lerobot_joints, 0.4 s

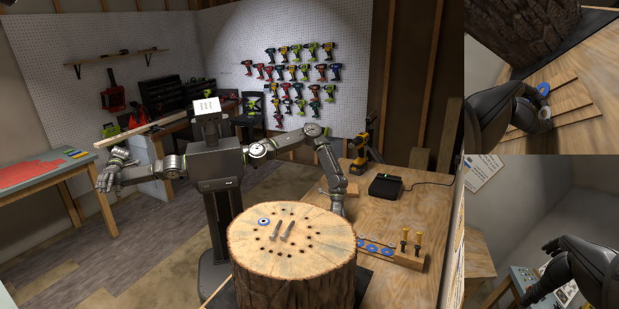R joints 148 103 -102 135 -110 65 -144, 420 -370 1100, 64 0 -77, 77 0 64, 81, tips 13 -10 103, 18 89 104, 3 90 105, -11 90 102, -24 88 86. L joints 60 111 -93 109 125 -27 -52, 327 498 722, 0 0 -100, -92 39 0, 23, tips 13 -22 104, 20 -56 105, 5 -58 105, -8 -34 52, -17 -33 47. Torso joints 559. Base. Camera 1349 65 1566, -92 2 -38, 7 99 -12
{"right_j1.pos": 147.9, "right_j2.pos": 102.6, "right_j3.pos": -102.5, "right_j4.pos": 135.2, "right_j5.pos": -110.2, "right_j6.pos": 65.5, "right_j7.pos": -143.5, "right_grip.pos": 100, "right_thumb_x.pos": 12.6, "right_thumb_y.pos": -10.4, "right_thumb_z.pos": 103.3, "right_index_x.pos": 17.7, "right_index_y.pos": 89.0, "right_index_z.pos": 104.3, "right_middle_x.pos": 3.3, "right_middle_y.pos": 89.6, "right_middle_z.pos": 105.3, "right_ring_x.pos": -10.5, "right_ring_y.pos": 89.9, "right_ring_z.pos": 102.2, "right_little_x.pos": -23.7, "right_little_y.pos": 87.9, "right_little_z.pos": 85.7, "left_j1.pos": 59.9, "left_j2.pos": 110.5, "left_j3.pos": -93.1, "left_j4.pos": 108.5, "left_j5.pos": 124.7, "left_j6.pos": -27.1, "left_j7.pos": -52.5, "left_grip.pos": 28, "left_thumb_x.pos": 12.9, "left_thumb_y.pos": -21.9, "left_thumb_z.pos": 104.4, "left_index_x.pos": 20.1, "left_index_y.pos": -56.4, "left_index_z.pos": 105.0, "left_middle_x.pos": 5.4, "left_middle_y.pos": -58.0, "left_middle_z.pos": 105.1, "left_ring_x.pos": -8.0, "left_ring_y.pos": -33.8, "left_ring_z.pos": 52.3, "left_little_x.pos": -17.3, "left_little_y.pos": -33.1, "left_little_z.pos": 47.2, "t1.pos": 558.8, "forward.pos": 0.0, "left.pos": 0.0, "turn_left.pos": 0.0}

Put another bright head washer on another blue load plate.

{"right_j1.pos": 147.9, "right_j2.pos": 102.6, "right_j3.pos": -102.5, "right_j4.pos": 135.2, "right_j5.pos": -110.2, "right_j6.pos": 65.5, "right_j7.pos": -143.5, "right_grip.pos": 100, "right_thumb_x.pos": 12.5, "right_thumb_y.pos": -10.3, "right_thumb_z.pos": 103.3, "right_index_x.pos": 17.8, "right_index_y.pos": 89.0, "right_index_z.pos": 104.3, "right_middle_x.pos": 3.3, "right_middle_y.pos": 89.6, "right_middle_z.pos": 105.3, "right_ring_x.pos": -10.6, "right_ring_y.pos": 89.9, "right_ring_z.pos": 102.2, "right_little_x.pos": -23.7, "right_little_y.pos": 87.8, "right_little_z.pos": 85.8, "left_j1.pos": 59.6, "left_j2.pos": 110.9, "left_j3.pos": -92.1, "left_j4.pos": 109.0, "left_j5.pos": 124.2, "left_j6.pos": -27.5, "left_j7.pos": -51.6, "left_grip.pos": 10, "left_thumb_x.pos": 13.8, "left_thumb_y.pos": -28.8, "left_thumb_z.pos": 102.4, "left_index_x.pos": 19.6, "left_index_y.pos": -53.4, "left_index_z.pos": 104.4, "left_middle_x.pos": 5.3, "left_middle_y.pos": -53.8, "left_middle_z.pos": 104.0, "left_ring_x.pos": -7.9, "left_ring_y.pos": -34.7, "left_ring_z.pos": 48.8, "left_little_x.pos": -17.6, "left_little_y.pos": -34.1, "left_little_z.pos": 44.7, "t1.pos": 558.8, "forward.pos": 0.0, "left.pos": 0.2, "turn_left.pos": 0.0}
